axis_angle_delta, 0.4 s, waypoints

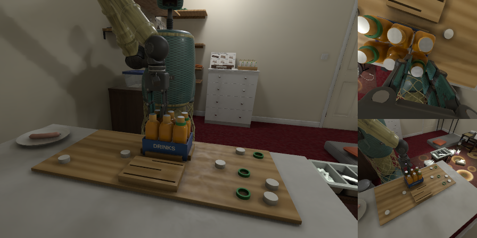R 673 -55 169, 0 0 -100, -29 -96 0, 34. Camera 1374 -22 373, -95 7 -32, 7 100 3

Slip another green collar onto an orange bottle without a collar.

position: 0.0 0.1 -0.3; gripper: 4.9
